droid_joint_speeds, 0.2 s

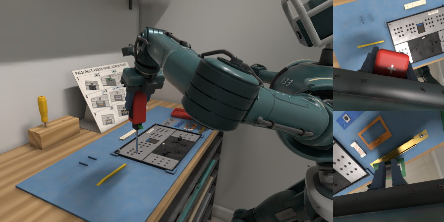R joints 80 58 -79 113 -94 94 -106, 421 -254 76, 0 0 -100, -36 -93 0, 13. L joints 118 54 -101 103 100 -74 19, 514 215 242, 38 -22 -90, -51 -86 0, 42. Torso joints 315. Base. Camera 165 785 458, 38 -87 -33, -91 -42 5

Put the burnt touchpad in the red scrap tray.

[0.00, 0.01, 0.02, -0.24, -0.01, 0.00, 0.16, 1.00, 0.00, 0.00, 0.00, 0.00, 0.00, 0.00, 0.00, 0.71, 0.000, 0.000, 0.000, 0.00]
